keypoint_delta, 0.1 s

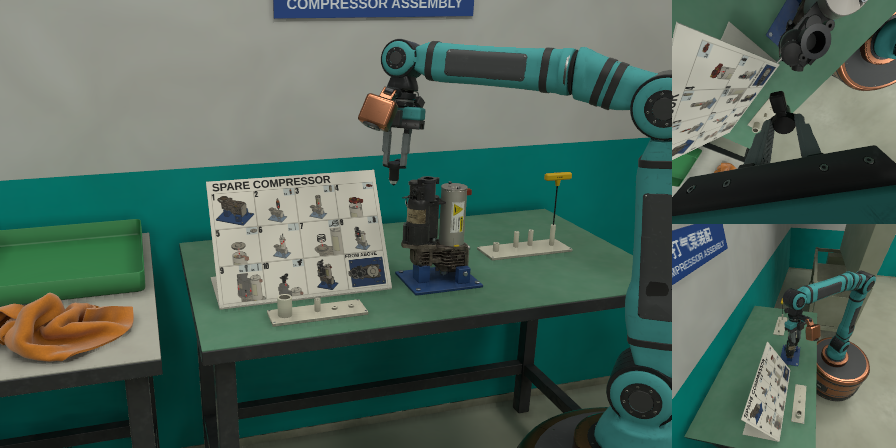R 134 374 1554, -8 98 -16, 93 1 -38, 30. Camera 1444, 0 32 95, 100 0 0

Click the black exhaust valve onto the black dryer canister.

R541472531545501478493500516
